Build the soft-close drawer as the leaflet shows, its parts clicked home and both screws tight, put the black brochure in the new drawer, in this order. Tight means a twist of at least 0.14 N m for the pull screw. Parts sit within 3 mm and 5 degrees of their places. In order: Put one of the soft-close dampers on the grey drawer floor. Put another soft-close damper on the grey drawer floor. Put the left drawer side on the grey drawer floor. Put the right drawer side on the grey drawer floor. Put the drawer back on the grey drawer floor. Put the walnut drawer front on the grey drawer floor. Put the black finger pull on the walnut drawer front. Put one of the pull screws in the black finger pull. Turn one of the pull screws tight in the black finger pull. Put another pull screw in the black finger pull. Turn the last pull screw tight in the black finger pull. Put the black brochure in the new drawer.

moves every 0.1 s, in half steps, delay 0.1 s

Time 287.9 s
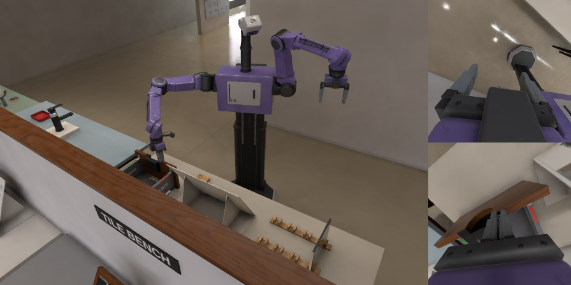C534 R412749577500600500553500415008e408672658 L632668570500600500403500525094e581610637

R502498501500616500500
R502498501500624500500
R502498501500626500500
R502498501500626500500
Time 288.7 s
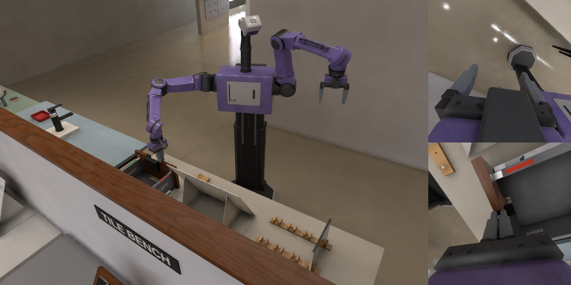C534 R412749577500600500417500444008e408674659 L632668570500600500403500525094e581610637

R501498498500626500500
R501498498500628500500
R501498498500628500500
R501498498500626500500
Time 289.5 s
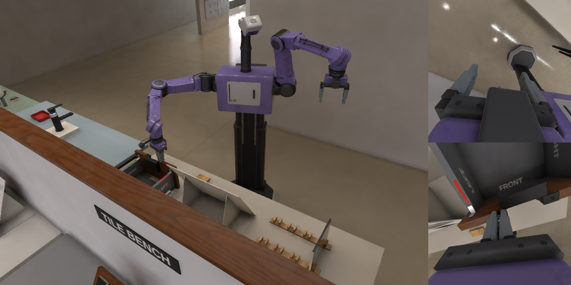C534 R412749577500600500444500583008e408678659 L632668570500600500403500525094e581610637

R501498498500628500500
R500498500500628500500
R500498500500626500500
R500498500500626500500
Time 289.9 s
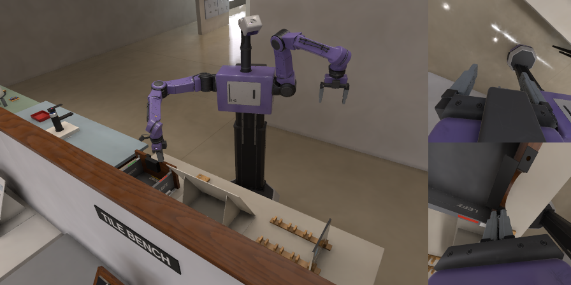C534 R412749577500600500520500598008e407679659 L632668570500600500403500525094e581610637

R500498500500626500500
R500498500500628500500
R500498500500626500500
R500498500500620500500
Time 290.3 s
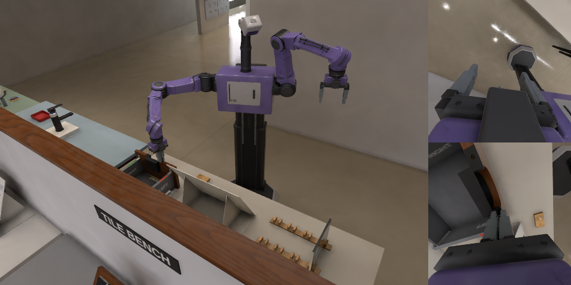C534 R412749577500600500584500554008e407680660 L632668570500600500403500525094e581610637

R500498500500582500500
R500498500500542500500
hold
hold
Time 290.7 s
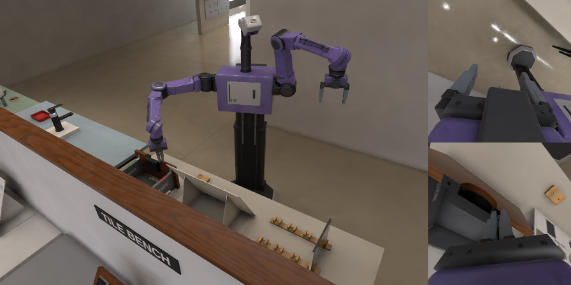C534 R412749577500600500598500520008e407680660 L632668570500600500403500525094e581610637

hold
hold
hold
R500496500
hold
hold
R500496500500500500510
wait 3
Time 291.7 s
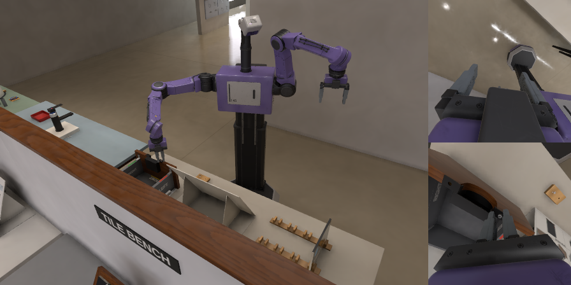C534 R412749577500600500598500520018e407680660 L632668570500600500403500525094e581610637

R500500500500476500500e497504501
R500502500500434500500
R502502501500396500500
R502500501500378500500
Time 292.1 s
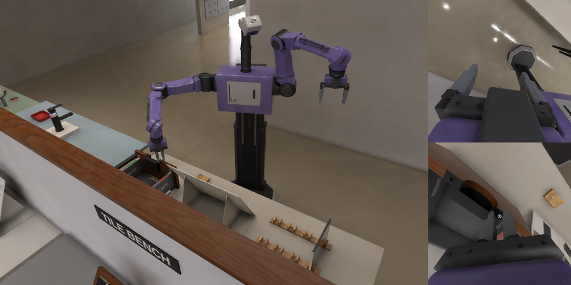C534 R412749577500600500590500543018e407680660 L632668570500600500403500525094e581611637

R502498501500374500500
R499500502500374500500
R499500502499374502500
R500500500499372502500
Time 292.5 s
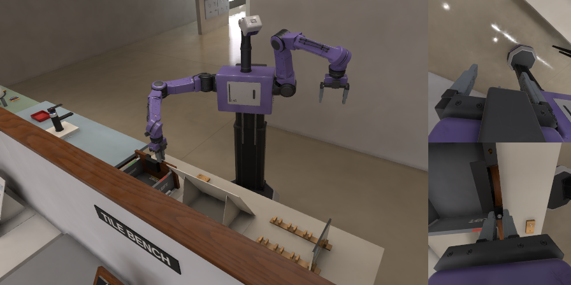C534 R412749577500600500534500594018e407678659 L632668570500600500403500525094e581611637

R500500500500372500500e500498500
R500500500500374500500
R500500500500374500500
R500500500500374500500
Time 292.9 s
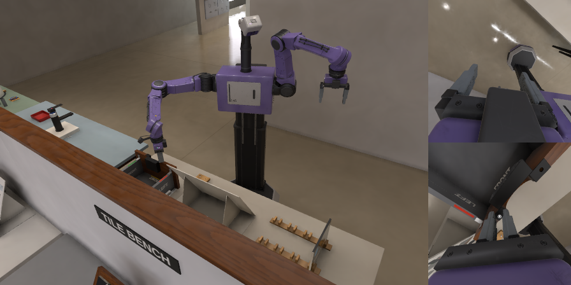C534 R412749577500600500457500590018e408677659 L632668570500600500403500525094e581611637

R500500500500372500500
R500498500500374500500
R500500500499374502500
R500500500500374500500
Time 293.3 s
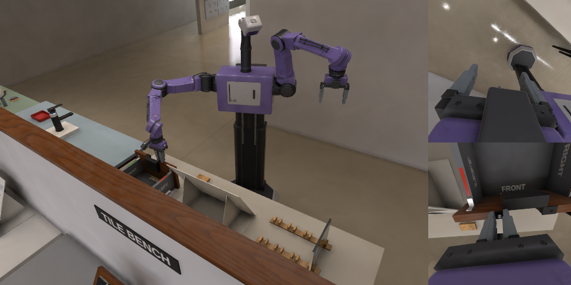C534 R412749577500600500406500533018e408676659 L632668570500600500403500525094e581611637

R502500501500372500500
R500498500500372500500
R500498500500374500500e499502502
R500500500500374500500
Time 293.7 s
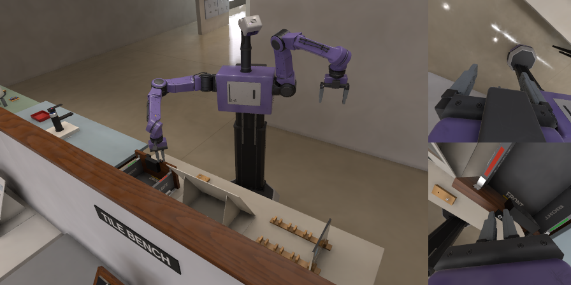C534 R412749577500600500410500456018e408675659 L632668570500600500403500525094e581610637

R500500500500374500500
R500500500500372500500
R500500500500374500500
R500500500500374500500
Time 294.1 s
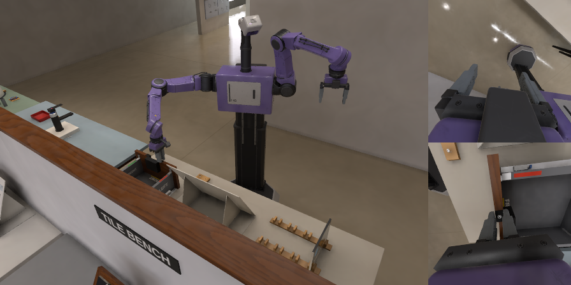C534 R412749577500600500469500405018e408674659 L632668570500600500403500525094e581610637

R500498500500374500500
R500500500500372500500
R500500500500396500500
R500500500500438500500
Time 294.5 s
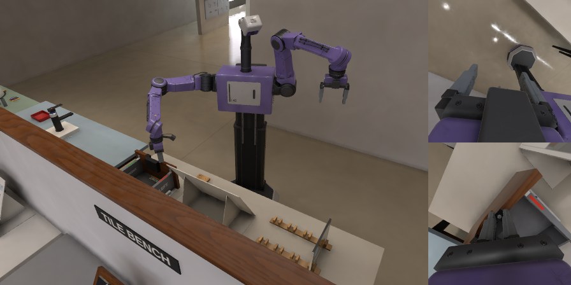C534 R412749577500600500545500411018e408673658 L632668570500600500403500525094e581610637

hold
hold
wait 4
R500502500
hold
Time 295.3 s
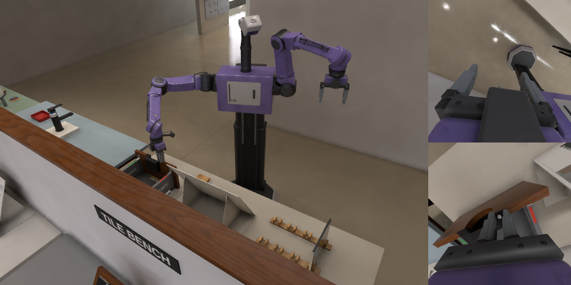C534 R412749577500600500560500420018e408672658 L632668570500600500403500525094e581610637

hold
hold
R500500500500500500482
hold
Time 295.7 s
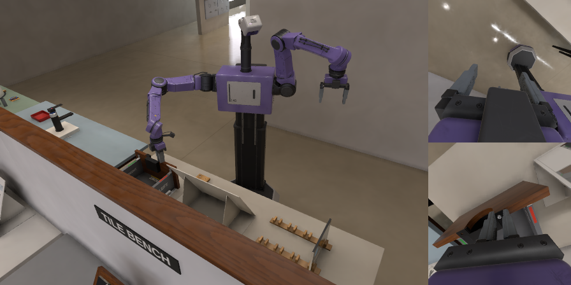C534 R412749577500600500560500420017e408672658 L632668570500600500403500525094e581610637

hold
hold
R500500500500508500500
R500500500500544500500
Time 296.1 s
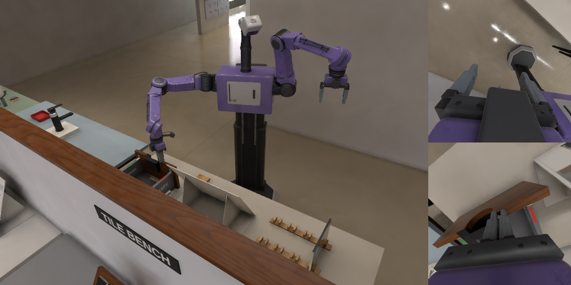C534 R412749577500600500559500419008e408672658 L632668570500600500403500525094e581610637

R500500500500586500500
R500500500500616500500
R500500500500624500500
R502498501500626500500e498510506
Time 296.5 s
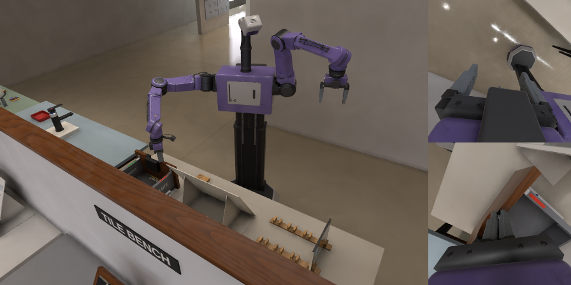C534 R412749577500600500502500400008e408673658 L632668570500600500403500525094e581610637

R502498501500626500500
R502498501500626500500
R502498501500626500500
R500498500500628500500
